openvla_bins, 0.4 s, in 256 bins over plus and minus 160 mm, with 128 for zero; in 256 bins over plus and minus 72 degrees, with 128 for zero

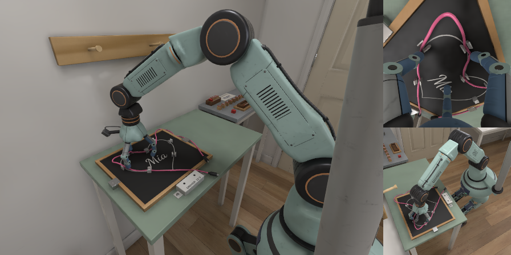R -212 107 711, -3 85 53, 30 -50 81, 101, tips 0 -58 147, 50 30 147, -50 29 147. Base. Camera 1271, 3 -87 -50

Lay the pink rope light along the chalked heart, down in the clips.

128 133 129 128 129 129 181 128 128 128 128 128 128 128 128 128 128 128 128
